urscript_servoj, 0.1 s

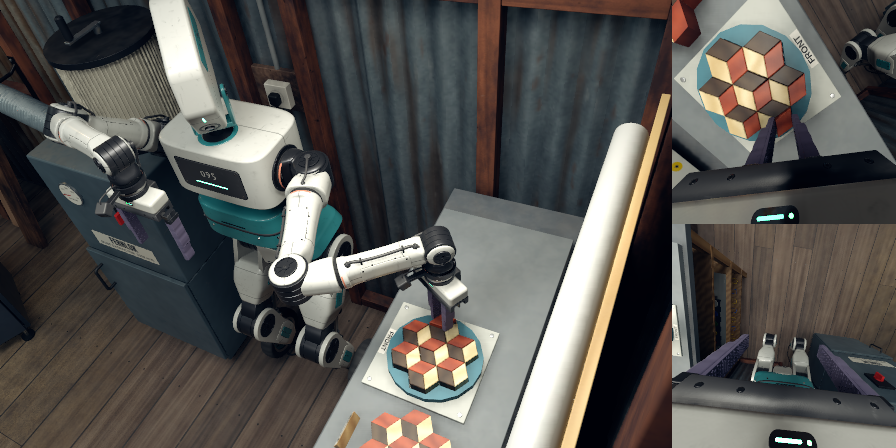R joints 134 3 -95 76 -47 98 -106, 370 42 1174, 0 0 -100, 0 -100 0, 128. L joints 88 18 84 108 -90 -96 24, 177 609 931, 0 0 -100, -50 -87 0, 30. Torso joints 339. Base. Camera 877 923 2073, -55 -43 -71, -47 87 -16
servoj([2.3383, 0.0548, -1.6621, 1.3288, -0.8146, 1.7083, -1.8487]) # right
rq_move(0) # right
servoj([1.5375, 0.3194, 1.4740, 1.8857, -1.5764, -1.6833, 0.4127]) # left
rq_move(196) # left
set_torso([0.339])
set_base([0.000, 0.000, 0.0000])

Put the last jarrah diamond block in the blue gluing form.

servoj([1.5309, 0.3180, 1.4855, 1.8876, -1.5672, -1.6761, 0.4123]) # left
rq_move(214) # left
